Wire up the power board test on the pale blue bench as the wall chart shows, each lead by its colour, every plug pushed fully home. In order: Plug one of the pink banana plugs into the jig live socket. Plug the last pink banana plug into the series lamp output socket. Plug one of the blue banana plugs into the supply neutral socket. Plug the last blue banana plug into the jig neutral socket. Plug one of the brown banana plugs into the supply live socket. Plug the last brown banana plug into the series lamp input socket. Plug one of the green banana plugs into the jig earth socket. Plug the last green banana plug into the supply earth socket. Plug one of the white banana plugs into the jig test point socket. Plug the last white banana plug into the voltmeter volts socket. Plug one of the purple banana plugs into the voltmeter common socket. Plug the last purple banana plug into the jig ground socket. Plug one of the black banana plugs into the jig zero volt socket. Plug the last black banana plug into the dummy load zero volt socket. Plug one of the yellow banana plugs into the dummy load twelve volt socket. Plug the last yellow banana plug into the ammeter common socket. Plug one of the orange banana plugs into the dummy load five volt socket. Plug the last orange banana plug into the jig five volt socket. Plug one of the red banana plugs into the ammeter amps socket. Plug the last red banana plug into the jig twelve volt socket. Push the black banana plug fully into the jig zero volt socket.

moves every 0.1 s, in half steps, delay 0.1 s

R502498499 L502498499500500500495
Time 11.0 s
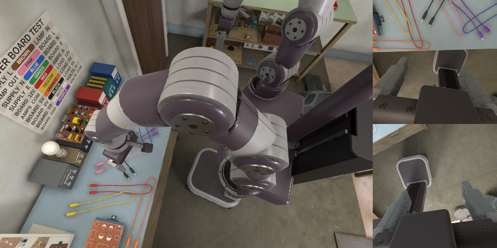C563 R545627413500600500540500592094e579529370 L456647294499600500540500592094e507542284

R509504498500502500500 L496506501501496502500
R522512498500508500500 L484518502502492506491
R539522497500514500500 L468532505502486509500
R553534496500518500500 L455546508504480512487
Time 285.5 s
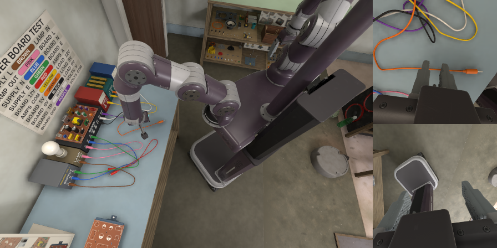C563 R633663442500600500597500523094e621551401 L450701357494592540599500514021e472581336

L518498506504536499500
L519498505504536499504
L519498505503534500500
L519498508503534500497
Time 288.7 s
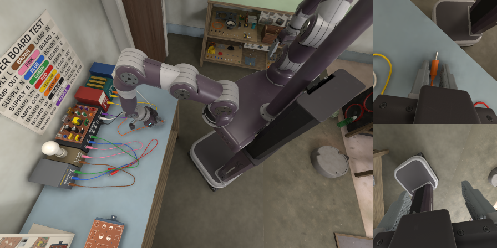C563 R633663442500600500597500523094e621551401 L472714362546587518537500407022e464598349

hold
hold
L500500500500500500477
hold
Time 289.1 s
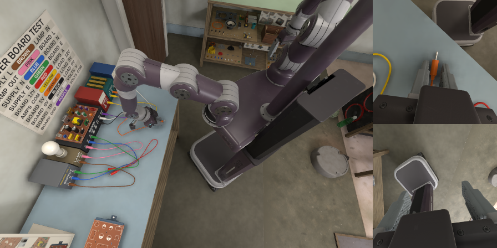C563 R633663442500600500597500523094e621551402 L472714362546587519537500407011e464598349

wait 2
L503496500
L503492500
L502492499
L502494499
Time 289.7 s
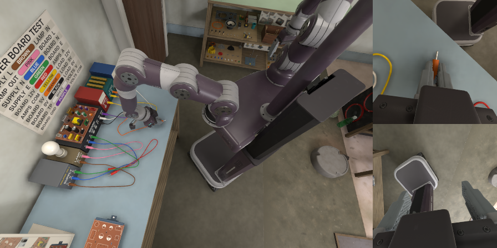C563 R633663442500600500597500523094e621551401 L472714362546587519537500407011e465597349

hold
hold
hold
L496482498
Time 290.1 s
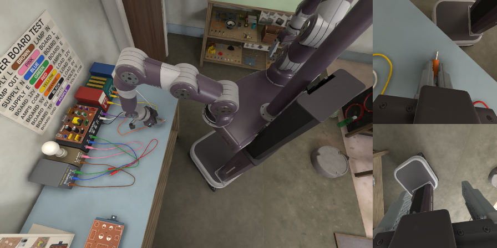C563 R633663442500600500597500523094e621551401 L472713362546587519537500407011e465597349

L489464496500496500500
L488452494500486500500
L489450493500476500500
L492454493502468499500
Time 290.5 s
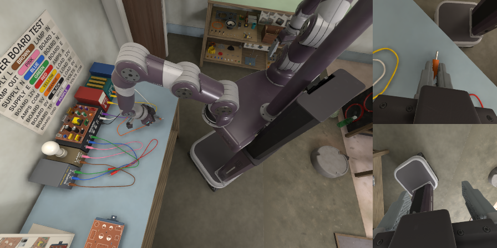C563 R633663442500600500597500523094e621551401 L469703360543587525550500413011e468589346

L495462494502466499500
L493468495500466500500
L495470497499466498500
L493472495502464499500
